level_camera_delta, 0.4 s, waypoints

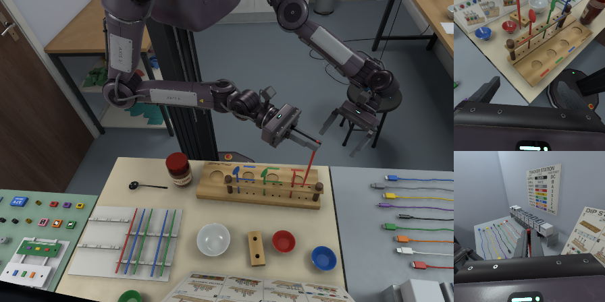R 169 514 431, 78 12 -62, -62 -1 -78, 5. L 292 674 567, -57 71 -41, -58 0 81, 110. Base. Camera 831, -7 77 63, 100 9 0

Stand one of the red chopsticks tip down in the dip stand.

R518515517498500496495 L500500499 B500500500
